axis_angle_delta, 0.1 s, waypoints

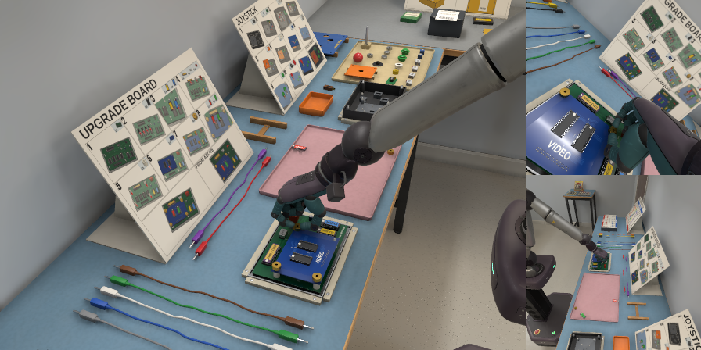R 522 140 30, -1 0 -100, 100 9 -1, 4, tips 18 33 106, 18 59 108, 7 45 63, -10 43 56, -22 42 51. Base. Camera 275 859 693, 33 -75 -57, -92 -39 -3

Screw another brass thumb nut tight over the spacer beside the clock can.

position: -0.2 -0.1 -0.2; rotation: -0.04 0.00 -1.00 19.8; gripper: 0.0; thumb: 0.1 0.5 -0.2; index: 0.1 -0.8 -0.4; middle: 0.0 -0.1 0.0; ring: 0.0 0.0 0.0; little: 0.0 0.0 0.0
base: 0.0 0.0 0.0
